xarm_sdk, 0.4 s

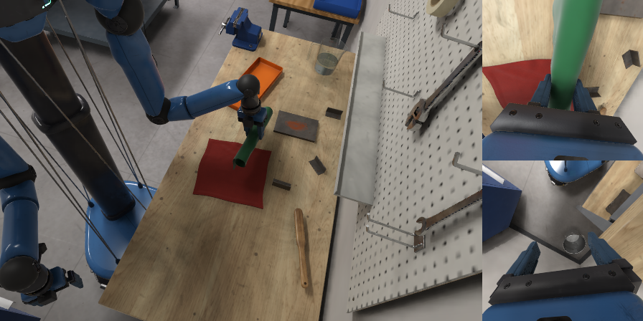R 368 -293 947, 1 0 -100, 26 97 0, 94. L 347 497 1015, 21 9 -97, 89 39 23, 42. Base. Camera 779 -78 1930, -35 42 -84, 68 73 8
right.set_servo_cartesian([368.4, -292.7, 947.0, 179.9, 0.4, 165.0])
right.set_gripper_position(850)
left.set_servo_cartesian([346.5, 497.1, 1014.9, 166.7, 0.3, 113.4])
left.set_gripper_position(378)
base.move(0.0, 0.0, 0.0)

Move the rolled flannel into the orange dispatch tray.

right.set_servo_cartesian([368.5, -292.7, 947.2, 180.0, 0.4, 165.0])
left.set_servo_cartesian([291.0, 588.2, 1013.3, 168.3, -0.2, 111.4])
left.set_gripper_position(215)
base.move(0.0, 0.1, 0.0)
